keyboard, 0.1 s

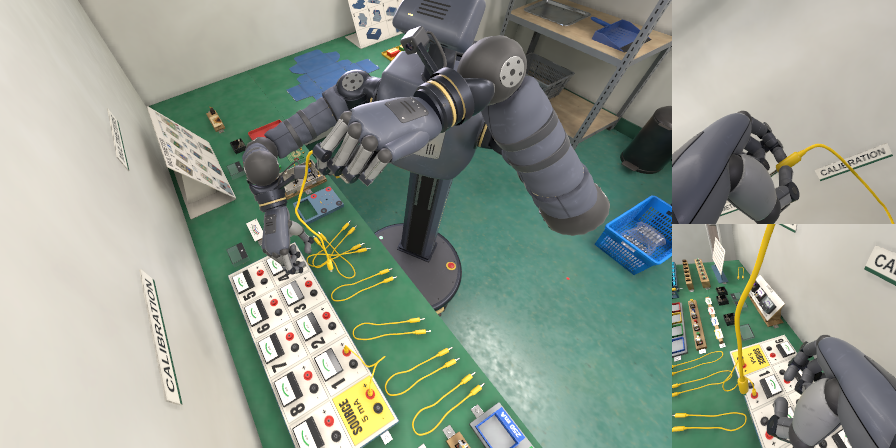R -121 625 361, 48 87 -14, -28 0 -96, 11, tips 17 29 107, 18 65 108, 6 43 74, -10 40 67, -22 39 60. L -32 296 287, -62 75 -21, 61 63 48, 0, tips 19 -36 105, 19 -56 107, 7 -45 63, -11 -43 56, -22 -42 51. Base. Camera 975, -7 81 59, 100 9 0

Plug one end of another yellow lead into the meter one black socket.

R> d10 f3 s2
